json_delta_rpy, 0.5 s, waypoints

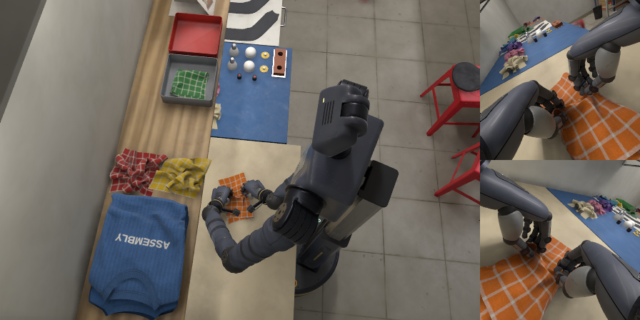R 308 14 22, 24 12 -96, 82 -56 14, 0, tips 16 50 119, 20 61 125, 4 57 124, -12 59 120, -28 57 109. L 367 60 20, -17 -21 -96, -34 93 -15, 0, tips 19 -47 120, 23 -60 125, 4 -56 124, -12 -57 120, -28 -56 109. Base. Camera 97 559 1784, 16 -36 -92, -90 -44 1

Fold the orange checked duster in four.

{"right": {"position": {"x": -0.2, "y": -1.2, "z": 27.5}, "rotation": {"roll": -0.3, "pitch": -0.3, "yaw": 1.1}, "thumb": {"thumb_x": 1.2, "thumb_y": 2.2, "thumb_z": -0.7}, "index": {"index_x": 1.0, "index_y": -11.0, "index_z": -3.4}, "middle": {"middle_x": 0.0, "middle_y": -2.5, "middle_z": -1.0}, "ring": {"ring_x": 0.0, "ring_y": 0.5, "ring_z": 1.0}, "little": {"little_x": 0.0, "little_y": -0.5, "little_z": 0.0}}, "left": {"position": {"x": -0.5, "y": 0.0, "z": 28.5}, "rotation": {"roll": 0.0, "pitch": 0.0, "yaw": 1.0}, "thumb": {"thumb_x": 0.7, "thumb_y": -21.3, "thumb_z": -11.1}, "index": {"index_x": -2.9, "index_y": 20.5, "index_z": -7.6}, "middle": {"middle_x": -0.3, "middle_y": 7.5, "middle_z": -3.2}, "ring": {"ring_x": 0.0, "ring_y": 1.9, "ring_z": 0.0}}, "base": {"forward": 0.2, "left": 0.0, "turn_left": 0.0}}
